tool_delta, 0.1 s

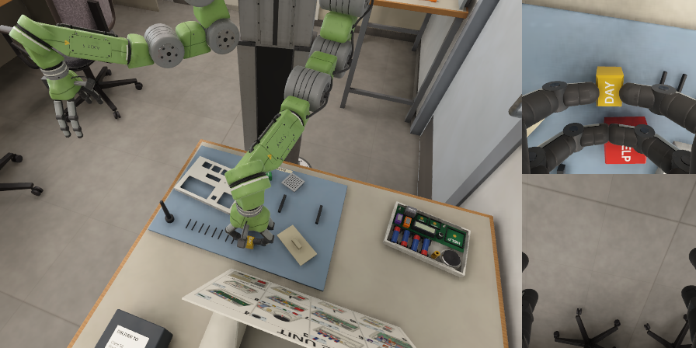R -541 633 699, 0 100 0, -8 0 -100, 126, tips 18 -74 147, 18 74 147, -18 74 147, -18 -74 147. L -28 746 357, 0 100 0, -97 0 23, 14, tips 18 15 131, 18 -15 131, -18 -5 131, -18 6 130. Base. Camera 1579, 0 80 60, 100 0 0

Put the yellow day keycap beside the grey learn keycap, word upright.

R500500500500500500500m500500500 L495485484500500507486t500493496i500510495m500509495r500491495 B500500500
